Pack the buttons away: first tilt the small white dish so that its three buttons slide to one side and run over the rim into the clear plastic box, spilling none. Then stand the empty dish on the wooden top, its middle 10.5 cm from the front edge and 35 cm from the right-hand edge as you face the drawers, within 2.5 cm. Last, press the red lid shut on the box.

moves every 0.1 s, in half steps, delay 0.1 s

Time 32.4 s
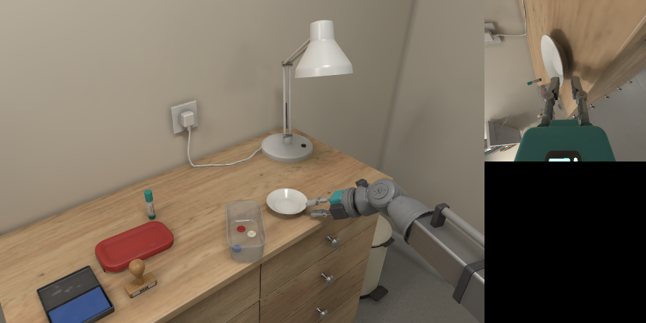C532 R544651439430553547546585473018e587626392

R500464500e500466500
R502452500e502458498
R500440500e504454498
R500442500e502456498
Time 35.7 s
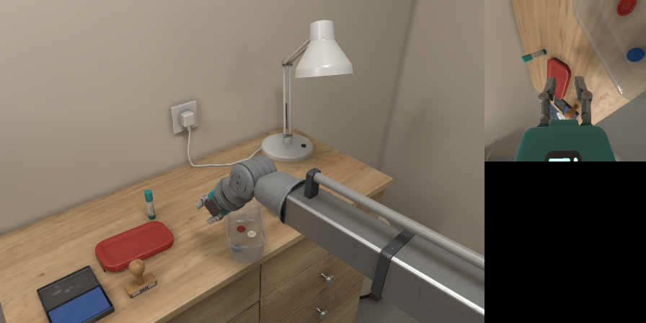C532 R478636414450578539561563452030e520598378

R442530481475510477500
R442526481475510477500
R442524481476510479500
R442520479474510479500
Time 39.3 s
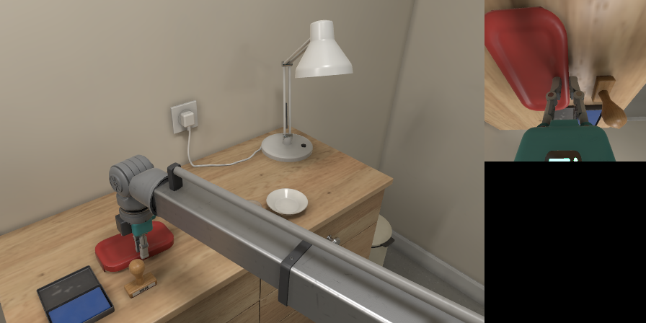C532 R444652403496600497561500421011e466604390

R500482500e500482498
R500464500e500466498
R502452500e502458498
R500450500e502454498
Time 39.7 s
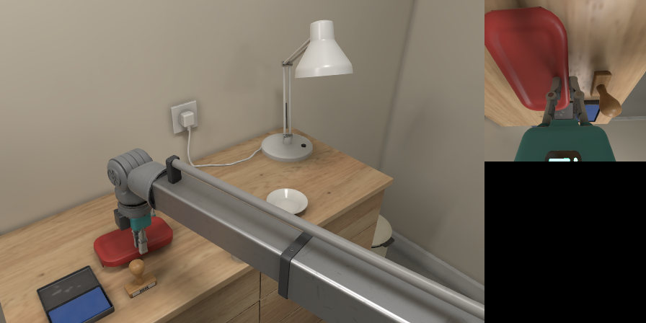C532 R444647403496600497561500421011e466600390

R500456500e502458498
R500472500e500472498
hold
hold
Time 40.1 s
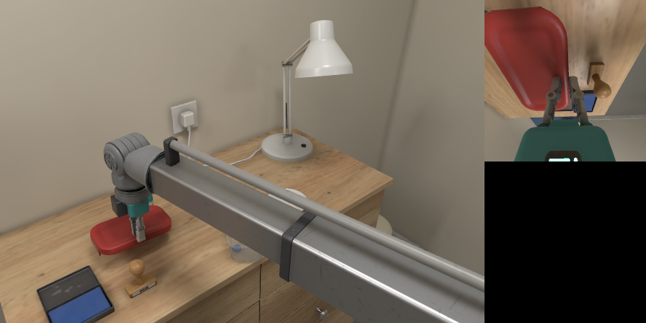C532 R444640403496600497561500421011e466591390

hold
hold
R510498506504494502500
R522498512508486504500
R536498517512478508500
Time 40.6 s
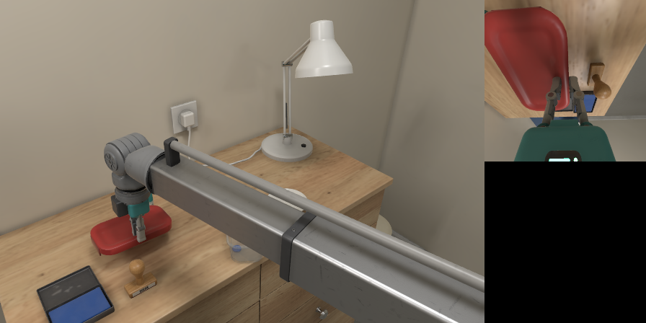C532 R444640404496600498562501422011e467591390

R544498517516472510500
R548498515516470510500
R550496513516470512500
R552494513514470512500
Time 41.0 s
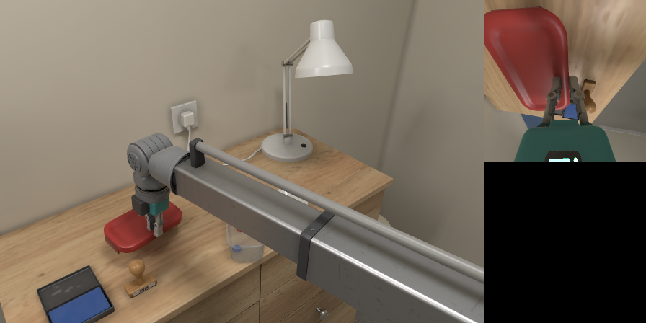C532 R453640407489599506576512436011e478591389

R552492509514470512500
R552492507514470514500
R552492507512470514500
R554490505510470514500
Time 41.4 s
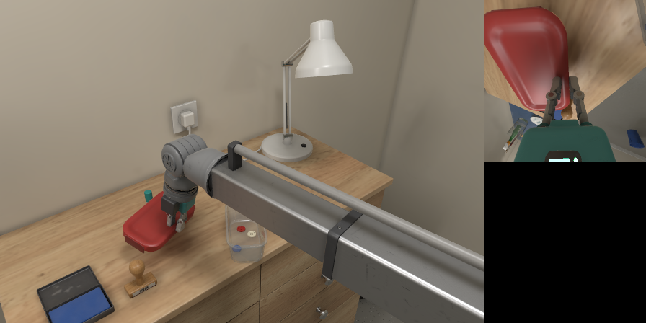C532 R465638410478597513586526456011e494591387

R554488503510470516500
R552488501510470516500
R552488501508472516500
R554488501508470518500
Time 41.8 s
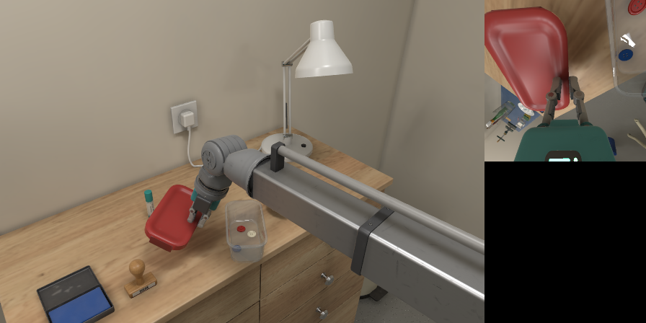C532 R476636410464592514590538479011e511591386

R554486501506470518500
R554484499506470518500
R550484499504472516500
R536488497502480512500
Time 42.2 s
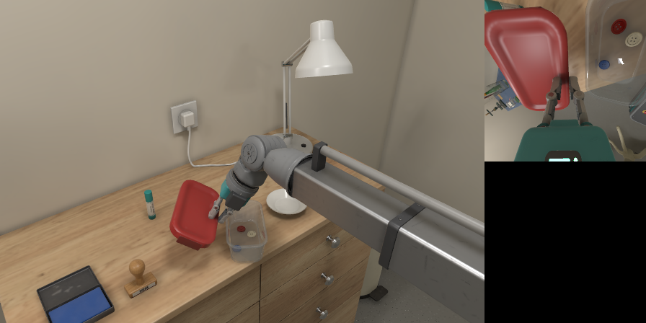C532 R488633411450586509586551501011e529592387

R518492500500490506500
R506498500500496502500
hold
R500500500
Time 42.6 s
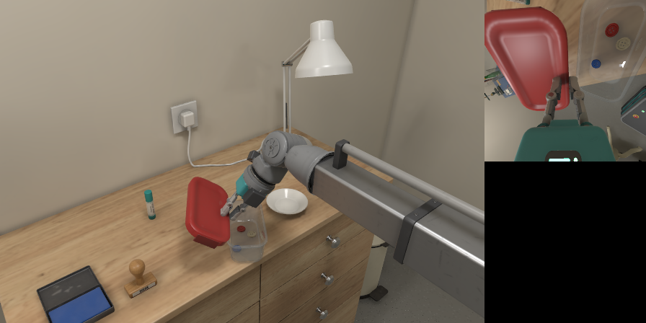C532 R493632410444583504583556510011e536591389

hold
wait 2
R524500505500500498500
R552502511500498496500
R574502518500498494500
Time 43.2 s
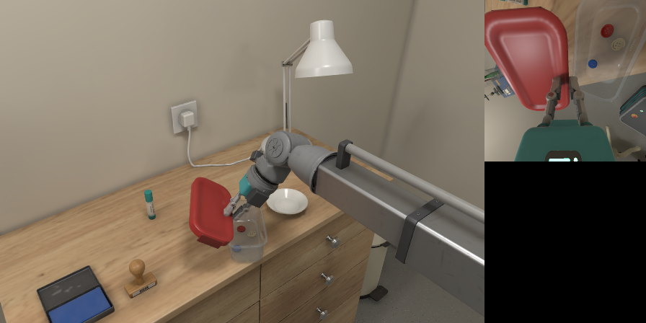C532 R496632411445583504583555510011e537591389

R580504520502500494500
R576510518502502490500
R562514515502502484500
R538518509501502476500
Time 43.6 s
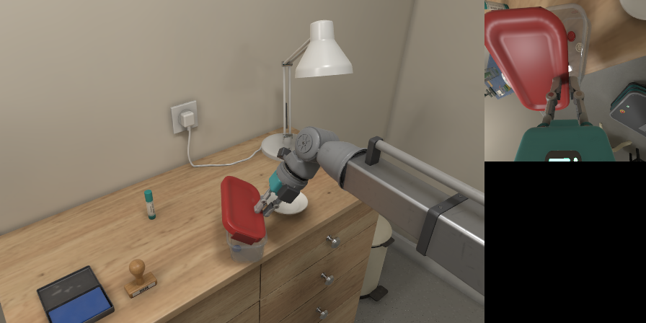C532 R513634415450586505586550511011e550591392

R516520506501502472500
R500518502501502472500
R494514502501502474500
R492510502502502478500
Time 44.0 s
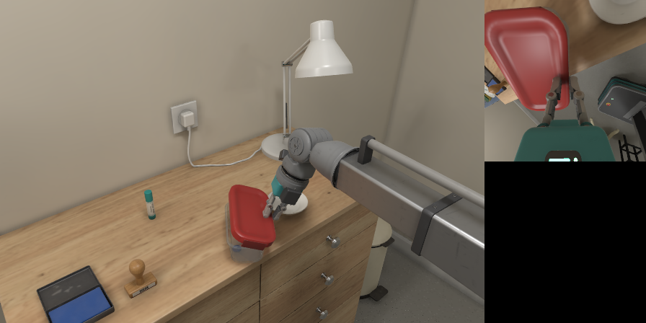C532 R516637416467594507594532510011e547591393

R492506504500502482500
R490504504500502488500
R490504506500500490500
R492502506498500494500
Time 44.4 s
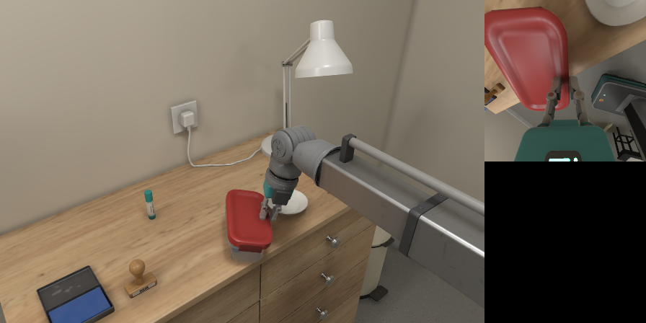C532 R514639417479598507598520509011e540591394

R492500506498500496500
R494500506
R494500506500500498500
R494502504496500498500
